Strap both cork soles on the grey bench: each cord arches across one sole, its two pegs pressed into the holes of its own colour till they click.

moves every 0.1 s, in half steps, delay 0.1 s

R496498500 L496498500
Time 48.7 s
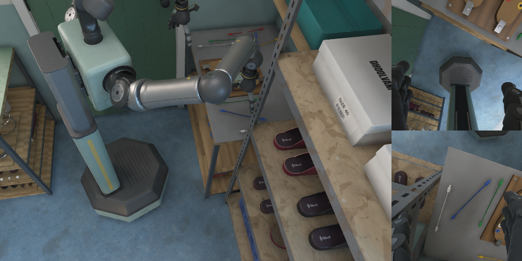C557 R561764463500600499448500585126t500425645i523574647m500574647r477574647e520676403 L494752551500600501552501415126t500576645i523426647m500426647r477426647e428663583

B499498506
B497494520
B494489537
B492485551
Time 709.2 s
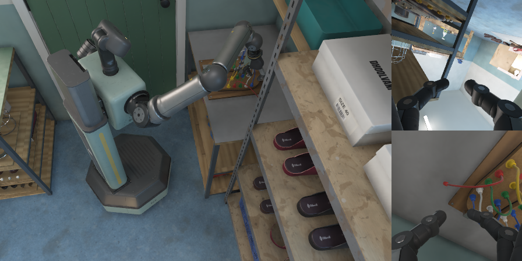C557 R587783512522597507436510576029t500476645i523601631m500523647r477603629e527717447 L342920527428507431568530433021t500520645i523399630m500481647r477398629e394840590

R529516477518572507500e512516493
R529520477518574507500e508510494
R529526477518572507500e514518491
R529532475520572509500e521530485
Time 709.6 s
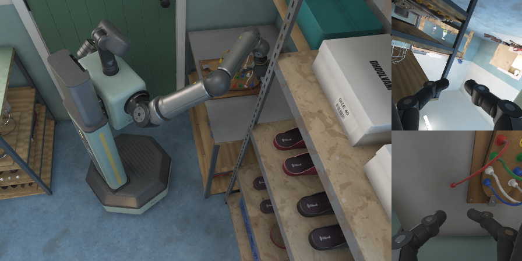C557 R593787507522597508486495599029t500476645i523601631m500523647r477603629e530721444 L342920527428507431568530433021t500520645i523399630m500481647r477398629e394840590

R527542475520570509500e523536483
R525550479518564509500
R523554485514552507500
R518556489510538506500
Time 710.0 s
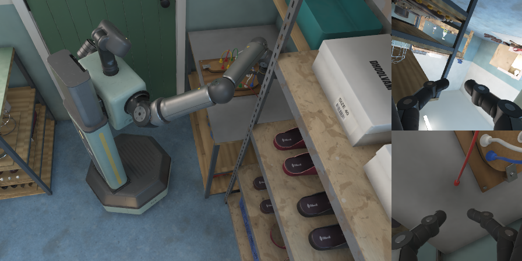C557 R600797503520597510535483592029t500476645i523601631m500523647r477603629e534729440 L342920527428507431568530433021t500520645i523399630m500481647r477398629e394840590

R512546495506522502500
R506532500504508500500
R502514502502502500500
R500504500
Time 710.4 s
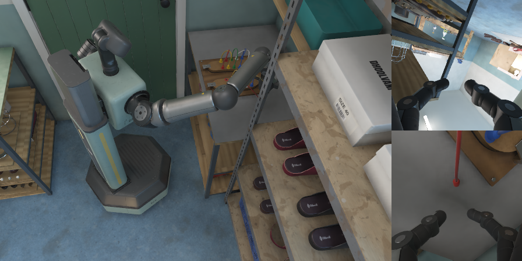C557 R602806502520597512549480585029t500476645i523601631m500523647r477603629e537734439 L342920527428507431568530433021t500520645i523399630m500481647r477398629e394840590

hold
hold
hold
R484512511500498500500
R471526523500496500500
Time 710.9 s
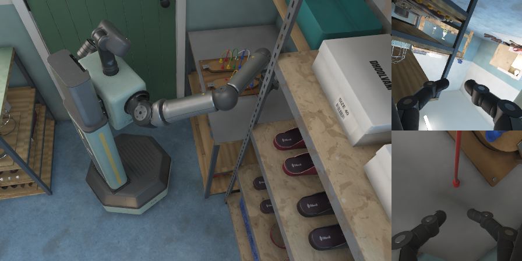C557 R602807502520597512549480585029t500476645i523601631m500523647r477603629e537734439 L342920527428507431568530433021t500520645i523399630m500481647r477398629e394840590

R469530525500496500500
R475524521500496500500
R485514511
hold
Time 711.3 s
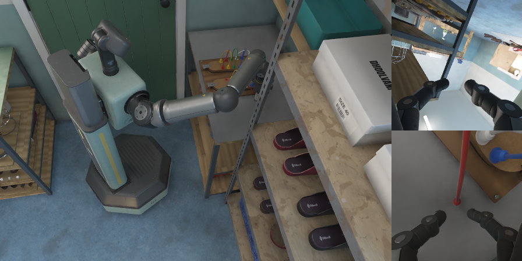C557 R597813507519597512546480587029t500476645i523601631m500523647r477603629e538736439 L342920527428507431568530433021t500520645i523399630m500481647r477398629e394840590

hold
hold
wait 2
R498500500
hold
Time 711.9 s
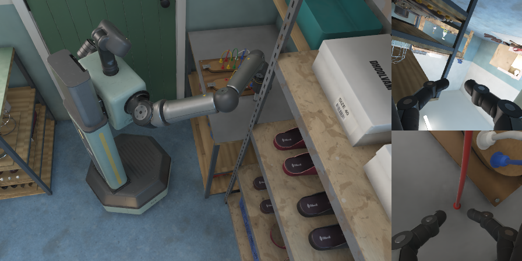C557 R596813507519597512546480586029t500476645i523601631m500523647r477603629e538736439 L342920527428507431568530433021t500520645i523399630m500481647r477398629e394840590

hold
hold
R498506502
R498516504t500501500i500502498m500498500
R500522504t500502500m500495499e503504512
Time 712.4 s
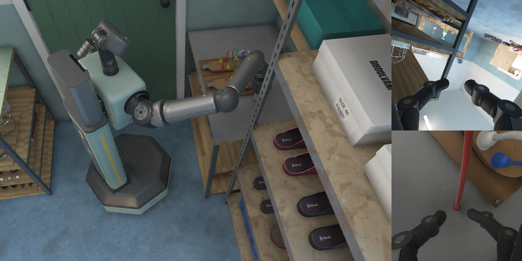C557 R596816508519597512546480587029t500476645i523601631m500522647r477603629e539737439 L342920527428507431568530433021t500520645i523399630m500481647r477398629e394840590

R504522502t500508498i500499500m500487496r500497502
R502516502500500500500t500502500i500502498m500498500r500499500
R500510500t500504499m500494499r500499500
Rt500511497i500502499m500485495r500496503
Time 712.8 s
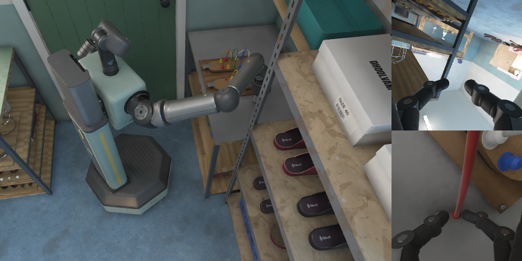C557 R597820508519597512546480586018t500480644i523598633m500516645r477601630e539738440 L342920527428507431568530433021t500520645i523399630m500481647r477398629e394840590

R498500500t500500501i500504496m500503501r500501499
Ri500504496m500504502r500502499
Rt500501500i500503498m500497500r500502498
Rt500513494i500497503m500478490r500498502
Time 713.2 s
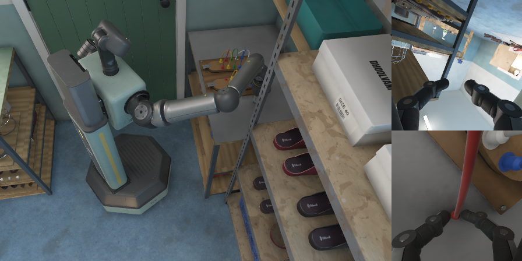C557 R597820509519597512546480586016t500481644i523602630m500514646r477602629e539738440 L342920527428507431568530433021t500520645i523399630m500481647r477398629e394840590

Rt500524488i500494505m500464479r500494505
Rt500501500i500500499m500500501r500501499
Rt500510496i500501499m500487494r500499501
Rt500520491i500496503m500473484r500495504
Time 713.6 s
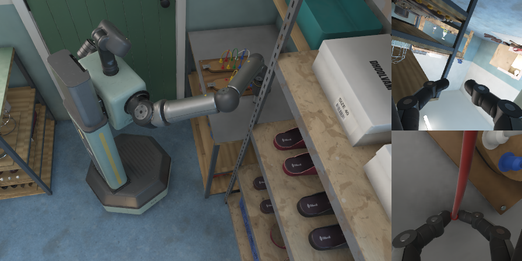C557 R597820509519597512546480586008t500483644i523598633m500509645r477599632e539738440 L342920527428507431568530433021t500520645i523399630m500481647r477398629e394840590

Rt500525487m500466477
Rt500524488r500494505
Rt500519491i500493505m500473484r500493505
Rt500513495i500493504m500481490r500493504
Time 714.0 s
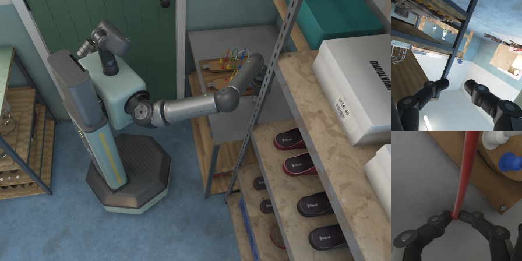C557 R597820509519597512546480586006t500485643i523593637m500509644r477593637e539738440 L342920527428507431568530433021t500520645i523399630m500481647r477398629e394840590

Rt500509497i500493504m500485494r500493504
Ri500493504r500493504
R498494502i500493504m500485493r500493504
R497476512500502498500i500493504r500493504
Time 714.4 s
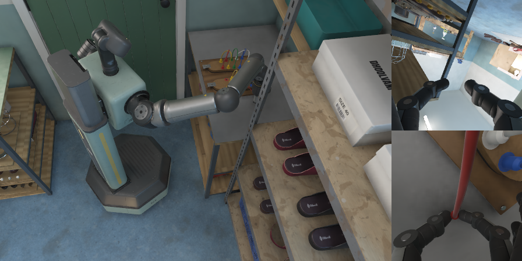C557 R597820509519597512546480586007t500484644i523585642m500509645r477584642e539738441 L342920527428507431568530433021t500520645i523399630m500481647r477398629e394840590

R497454528500502496500i500493503r500494503
R492430546494492492500
R487414560487478485500
R483414563479462481500
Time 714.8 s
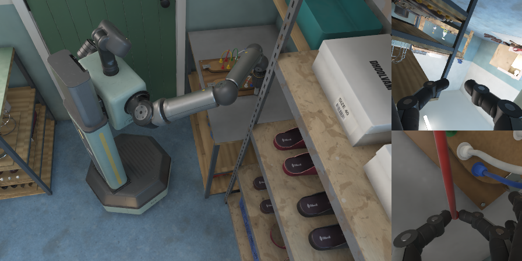C557 R596806518524597509539482590007t500484644i523578645m500509645r477579645e536731450 L343919526428507431568530433021t500520645i523399630m500481647r477398629e394840590

R479426559473448481500e458448584
R476438551469440483500e455452578
R474446547467436485500t500512495m500483491r500499500e453460570
R470456541467434487500t500515494m500479489
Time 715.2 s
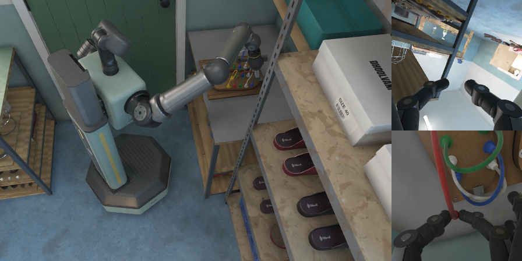C557 R592792529534594501496501600007t500484644i523578645m500509645r477579645e527721466 L342920527428507431568530433021t500520645i523399630m500481647r477398629e394840590

R468464537466432489500t500517492m500476486
R467470529468432493500t500520491m500472484
R463476526470432495500t500522489m500469480
R461482522472430495500t500524487m500466477
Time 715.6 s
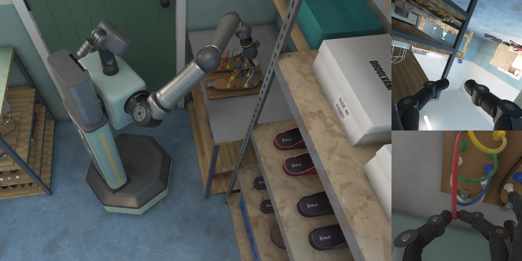C557 R586786536540592498453523586006t500485644i523578645m500509645r477578645e521716472 L342920527428507431568530433021t500520645i523399630m500481647r477398629e394840590

R459488516472430497500
R457492514472430497500t500524487m500465476e472474499
R458496510472430497500e482480491
R458502506472430497500e495488484
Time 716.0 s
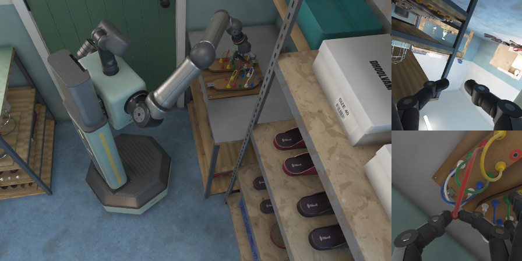C557 R576784541543590501416540538006t500485643i523578645m500509645r477578645e514710471 L342920527428507431568530433021t500520645i523399630m500481647r477398629e394840590

R458506504472430495500e499490482
R458510502472432495500e505496480
R458512500470432493500e501496484
R460516498468432493500
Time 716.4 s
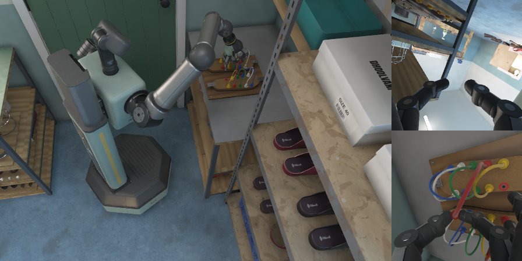C557 R567786542546589505413546482006t500485643i523578645m500509645r477578645e514708467 L342920527428507431568530433021t500520645i523399630m500481647r477398629e394840590

R460518496466434493500e498498496
R460522496462434490500e500502504
R464528494460438492500e489498518
R468530495454442492500
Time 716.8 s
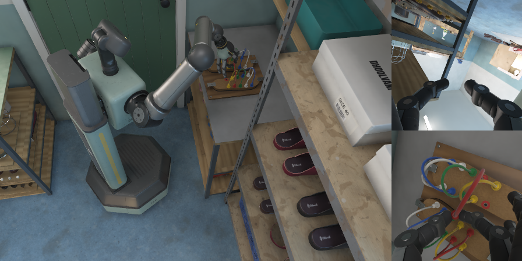C557 R559792541549587503437538432006t500485643i523578645m500509645r477578645e512707468 L342920527428507431568530433021t500520645i523399630m500481647r477398629e394840590

R470532495450444492500t500522489i500499501m500467479r500499501
R474538497448448494500t500523489m500466478
R478542497450454496500t500524488m500465476
R486542497456460498500
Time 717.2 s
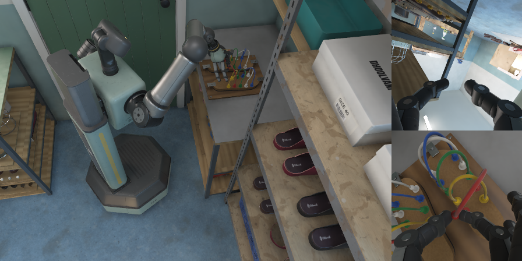C557 R554800540554584491472508404006t500485643i523577645m500509645r477577645e506707480 L342920527428507431568530433021t500520645i523399630m500481647r477398629e394840590

R492540498464468500500
R498534498476478501500
R500526500486486501500t500522489m500467479
R502514498t500516493i500498501m500475486r500498500
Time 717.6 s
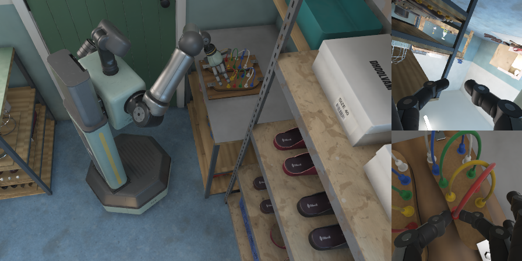C557 R553808540556582484490488401006t500485643i523577646m500509645r477577646e504710488 L342920527428507431568530433021t500520645i523399630m500481647r477398629e394840590

Rt500510496i500497501m500483492r500497501
Ri500499500r500499500
Rt500510496m500483492r500501500
Rt500513495i500502499m500480490r500502499
R502502496t500514494i500502499m500478488r500502499
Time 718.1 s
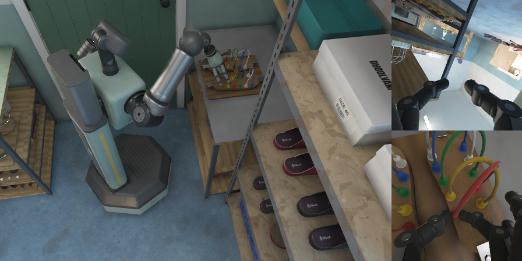C557 R553808540556582484491487401007t500484644i523575646m500509645r477576646e504710488 L342920527428507431568530433021t500520645i523399630m500481647r477398629e394840590

R504506494t500515494
R504508492
R504508492i500501500r500501500
R504508492
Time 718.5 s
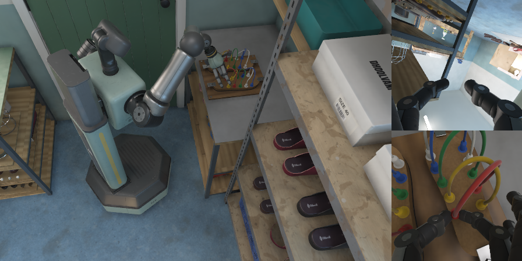C557 R554810539556582484490487401007t500485644i523577645m500509645r477577645e505711488 L342920527428507431568530433021t500520645i523399630m500481647r477398629e394840590

R502508494
R500508498
R500508498e514512503
R500508498e520516501
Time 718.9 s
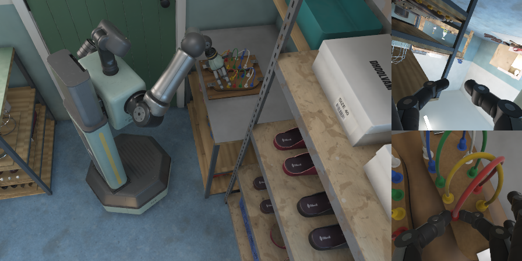C557 R554812539556582484491487401007t500485644i523578645m500509645r477578645e507712488 L342920527428507431568530433021t500520645i523399630m500481647r477398629e394840590

R500510498
R500510498t500517492m500475486
R500512498t500520490m500471482
R502516496500500502500t500523488m500466478
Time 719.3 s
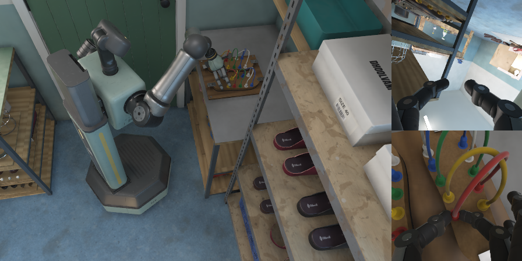C557 R554813539556581484490488401006t500485644i523578645m500509645r477578645e508714488 L342920527428507431568530433021t500520645i523399630m500481647r477398629e394840590

R502516496t500526486m500462474
Rt500529484m500459469
Rt500531481m500456464
hold
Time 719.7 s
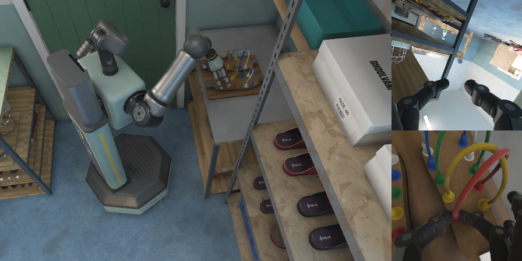C557 R554814539556582485490488401005t500486643i523578645m500509644r477578645e509714488 L342920527428507431568530433021t500520645i523399630m500481647r477398629e394840590

hold
R500514496t500535477m500452456
R500518496t500536476m500451454
R502524496m500450453
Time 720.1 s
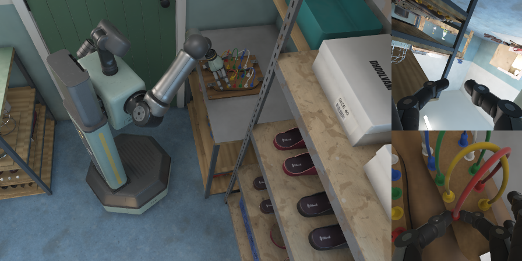C557 R554814539556582485490488401005t500487643i523578645m500509644r477578645e509715488 L342920527428507431568530433021t500520645i523399630m500481647r477398629e394840590

R502528496
R502530496t500536476m500450455
hold
hold
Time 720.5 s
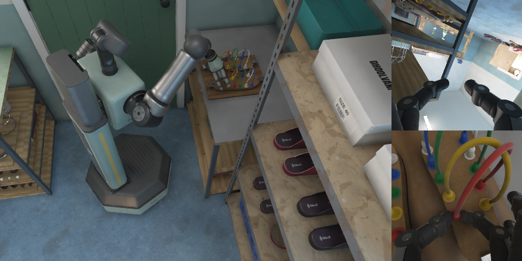C557 R554815539556581485490489401005t500487642i523578645m500510644r477578645e509715489 L342920527428507431568530433021t500520645i523399630m500481647r477398629e394840590

R500512496
R500500496t500528484m500458469
R500496496t500510496m500483493
Rt500500499m500499500
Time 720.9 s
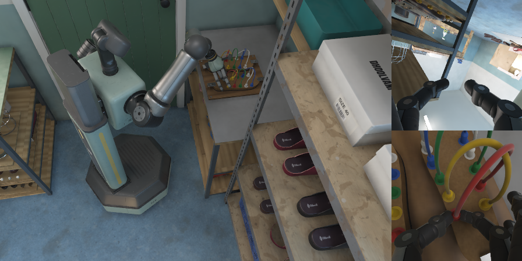C557 R554815539555582484491488401006t500487643i523578645m500510645r477578645e509715488 L342920527428507431568530433021t500520645i523399630m500481647r477398629e394840590

R500494496498500500500t500500499m500501500
R502490496496500500500t500503500i500524484m500491497r500524485
R502490496t500517493i500520488m500472484r500519488
Rt500524489i500509495m500463476r500509495
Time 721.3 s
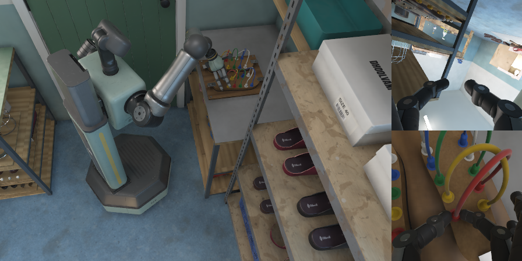C557 R554814539555582483491486401007t500485644i523593637m500510646r477593637e509714488 L342920527428507431568530433021t500520645i523399630m500481647r477398629e394840590

Rt500528485i500494504m500460471r500496503
Rt500531481i500493504m500457466r500493504
Rt500534477i500493504m500454459r500493504
Rt500537474i500493504m500451453r500494503
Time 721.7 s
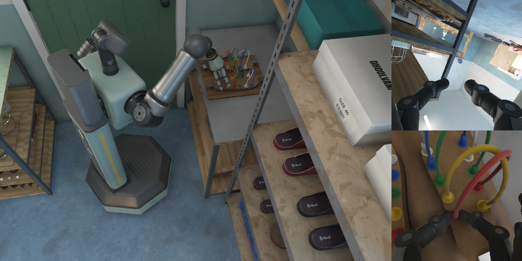C557 R554814539555582483491486401005t500486643i523588640m500509645r477588640e509714488 L342920527428507431568530433021t500520645i523399630m500481647r477398629e394840590

Rr500493504
R500504496t500536475i500494503r500493504
R498512496i500494503r500493503
R498518496
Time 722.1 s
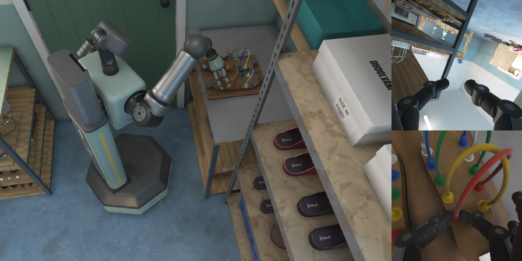C557 R554814539556581483490486401005t500487642i523581643m500509645r477580644e509715489 L342920527428507431568530433021t500520645i523399630m500481647r477398629e394840590

R498524496
R500528496
R500530496
R500530496t500534477
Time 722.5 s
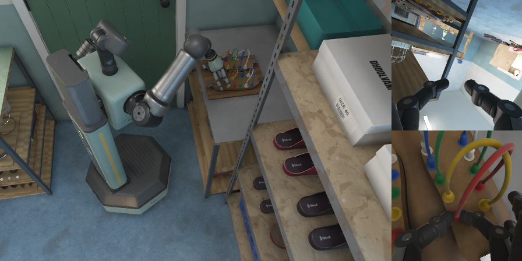C557 R554815539556581483490487401004t500488641i523578645m500510645r477578645e509716489 L342920527428507431568530433021t500520645i523399630m500481647r477398629e394840590

hold
hold
R500514494t500518491m500468481
R500502494t500499500m500499500
R500502494m500500501
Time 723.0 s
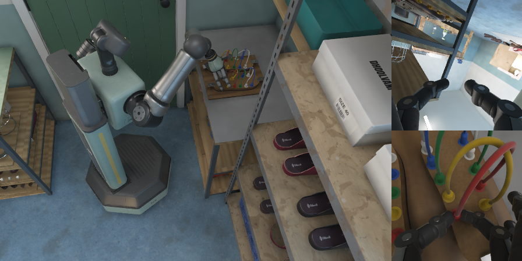C557 R554815539556581483490486401006t500487642i523578645m500511646r477578645e509715489 L342920527428507431568530433021t500520645i523399630m500481647r477398629e394840590

R500500494m500499500
R494484496500500502500m500499500
R488462493502500506500t500501500i500502499m500500499r500502499
R483438487507498514500t500500499m500501499
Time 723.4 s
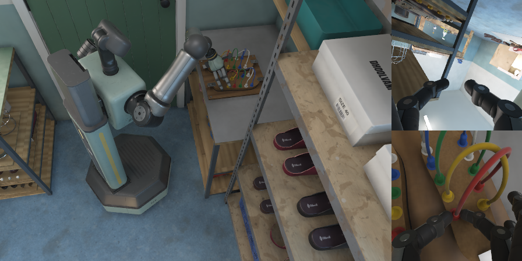C557 R553811539554583483491486401008t500486642i523578645m500512646r477578644e508713487 L342920527428507431568530433021t500520645i523399630m500481647r477398629e394840590

R479422477513494523500t500497501i500509495m500504500r500509496e504454418
R481418469517492529500t500495502i500516491m500505501r500512493
R487420465517492531500t500495503i500516490m500505501r500517490
R491432470517494529500i500515490r500515490
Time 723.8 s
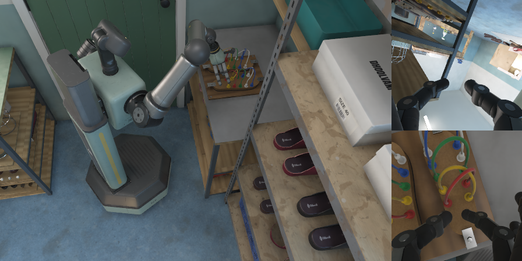C557 R549794534537593495497496400015t500483643i523592638m500516646r477589639e510704466 L342920527428507431568530433021t500520645i523399630m500481647r477398629e394840590

R495448476513494523500i500510493r500512492
R497460482509496516500i500507495r500507495
R499474488506498510500r500504497
R498486494i500501499
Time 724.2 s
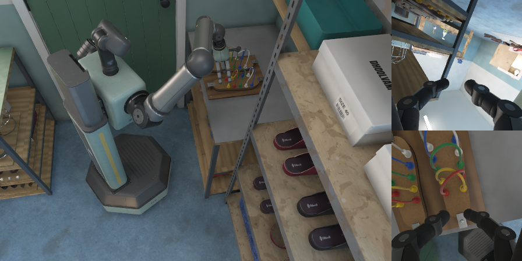C557 R549786530525597503500503400019t500481644i523601630m500518647r477602630e512704455 L342920527428507431568530433021t500520645i523399630m500481647r477398629e394840590

R498496498500500502500i500501499
hold
hold
hold
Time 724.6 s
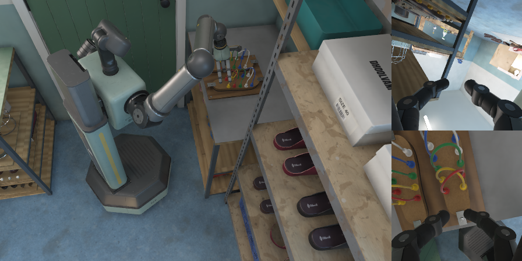C557 R548785530524597504500504400019t500481644i523602629m500518647r477602630e512703454 L342920527428507431568530433021t500520645i523399630m500481647r477398629e394840590

hold
R500500496
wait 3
R484490495t500496500m500504500
R468482493t500492500m500508500
